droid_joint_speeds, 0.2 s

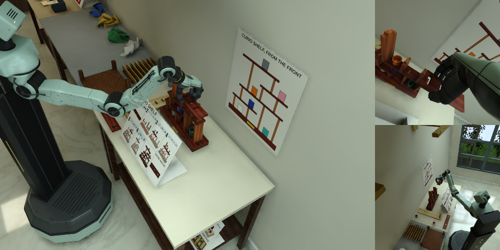R joints -14 76 66 24 -110 -26, 761 268 1154, 1 -1 -100, 57 82 0, 50, tips 19 20 149, 30 88 150, 8 88 149, -13 51 67. Torso joints 484. Base. Camera 1157 -763 2111, -25 65 -72, 92 39 4

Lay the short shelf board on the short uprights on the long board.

[-0.36, -0.19, 0.21, -0.21, 0.09, 0.20, 0.70, 0.000, 0.000, 0.000, 0.000, 0.000, 0.000, 0.000, 0.000, 0.000, 0.000, 0.000, 0.000, 0.000, 0.000, 0.000, 0.00]
